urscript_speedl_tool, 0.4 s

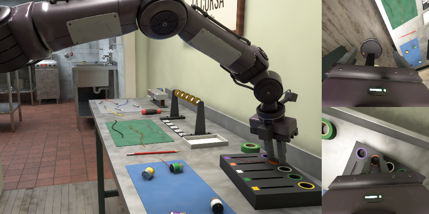R 313 302 808, 24 95 20, 63 0 -77, 23. L -312 -42 1061, 0 100 0, 94 0 -34, 110. Camera 353, 0 20 98, 100 0 0

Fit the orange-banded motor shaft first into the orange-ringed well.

speedl(in_tool([-0.001, 0.000, 0.001, 0.00, 0.00, 0.00]), a=5) # right
rq_move(167) # right
speedl(in_tool([0.000, 0.000, 0.000, 0.00, 0.00, 0.00]), a=5) # left
rq_move(0) # left
